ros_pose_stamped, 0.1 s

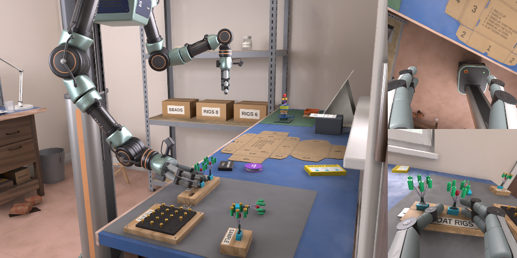R 329 -389 38, 90 -37 -24, -33 -92 20, 31, tips 0 -25 145, 12 22 146, -12 24 147. L 420 313 209, 0 0 -100, 0 -100 0, 126, tips 0 75 145, 12 -74 147, -12 -74 147. Base. Camera 383 -1301 389, -7 97 -22, 100 6 -3
right_pose: {position: {x: 0.3285, y: -0.3891, z: 0.0381}, orientation: {x: 0.783, y: -0.074, z: 0.589, w: 0.183}}
right_gripper: {position: 0.0307}
right_thumb: {thumb_x: 0.0000, thumb_y: -0.0246, thumb_z: 0.1450}
right_index: {index_x: 0.0115, index_y: 0.0219, index_z: 0.1459}
right_middle: {middle_x: -0.0115, middle_y: 0.0243, middle_z: 0.1465}
left_pose: {position: {x: 0.4198, y: 0.3130, z: 0.2087}, orientation: {x: 1.000, y: 0.000, z: -0.001, w: 0.000}}
left_gripper: {position: 0.1261}
left_thumb: {thumb_x: 0.0000, thumb_y: 0.0751, thumb_z: 0.1454}
left_index: {index_x: 0.0115, index_y: -0.0741, index_z: 0.1465}
left_middle: {middle_x: -0.0115, middle_y: -0.0741, middle_z: 0.1465}
base: {forward: 0.0000, left: 0.0000, turn_left: 0.000}

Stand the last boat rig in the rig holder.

right_pose: {position: {x: 0.3278, y: -0.3890, z: 0.0383}, orientation: {x: 0.783, y: -0.074, z: 0.589, w: 0.183}}
right_gripper: {position: 0.0329}
right_thumb: {thumb_x: 0.0000, thumb_y: -0.0258, thumb_z: 0.1449}
right_index: {index_x: 0.0115, index_y: 0.0242, index_z: 0.1465}
left_pose: {position: {x: 0.4199, y: 0.3132, z: 0.2086}, orientation: {x: 1.000, y: 0.000, z: -0.001, w: 0.000}}
base: {forward: 0.0000, left: 0.0001, turn_left: 0.000}
